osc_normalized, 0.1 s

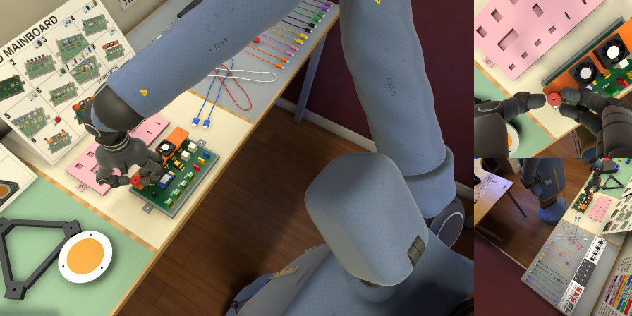R 552 214 809, 0 -1 -100, -34 -94 1, 23, tips 0 -23 159, 15 22 160, -15 22 160. Base. Camera 72 258 1618, 41 -31 -85, -57 -82 3

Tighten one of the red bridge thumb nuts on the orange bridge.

[0.000, 0.001, 0.003, 0.010, 0.006, 0.302, 0.70, 0.000, 0.000, 0.000, 0.000, 0.000, 0.000, 0.000, 0.000, 0.000, 0.000, 0.000, 0.000]
